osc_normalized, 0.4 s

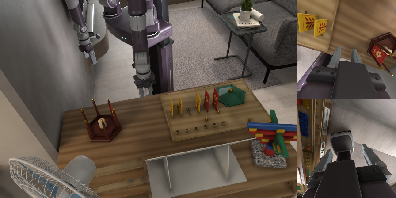R 329 -117 170, 0 -1 -100, 0 -100 1, 94. L 295 432 196, 0 -1 -100, 94 -34 1, 36. Base. Camera 769 1152 996, -40 -60 -70, -77 63 -10

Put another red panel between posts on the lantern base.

[0.000, 0.000, 0.000, 0.000, 0.000, 0.000, -1.00, -0.494, 0.312, -0.033, 0.008, -0.005, -0.077, 0.24, 0.000, 0.000, 0.000]
